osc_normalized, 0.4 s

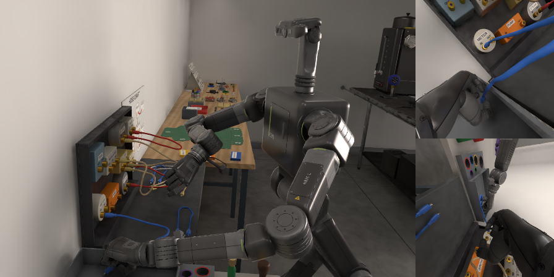R 440 -4 974, 70 -18 -69, 26 97 0, 12, tips 17 28 106, 18 66 108, 6 43 75, -10 40 66, -21 39 60. L 612 182 844, 40 -30 -87, -66 56 -50, 10, tips 17 -29 107, 18 -65 108, 7 -43 74, -10 -40 66, -21 -39 60. Base. Camera 586 1119 1513, -23 -93 -29, -97 22 4

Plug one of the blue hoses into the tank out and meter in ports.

[0.000, 0.000, 0.000, 0.000, 0.000, 0.000, 0.75, 0.000, 0.000, 0.000, 0.000, 0.000, 0.000, 0.000, 0.000, 0.000, 0.000, 0.000, 0.000, 0.000, 0.000, 0.000, 0.000, 0.000, 0.000, 0.000, 0.000, 0.000, 0.97, 0.000, -0.033, 0.000, 0.007, 0.049, 0.001, 0.000, 0.000, 0.000, 0.000, 0.000, 0.000, 0.000, 0.000, 0.000, 0.000, 0.000, 0.000]
